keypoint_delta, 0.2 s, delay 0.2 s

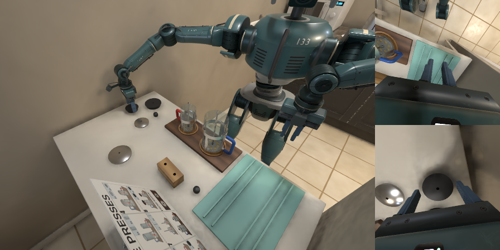R -327 593 796, 0 100 0, -55 0 84, 90. L 344 423 401, 0 100 1, 81 0 -59, 22. Base. Camera 1424, 0 68 73, 100 0 0

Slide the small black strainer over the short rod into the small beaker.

R500504500501500500499500499 L500500500 B500500500
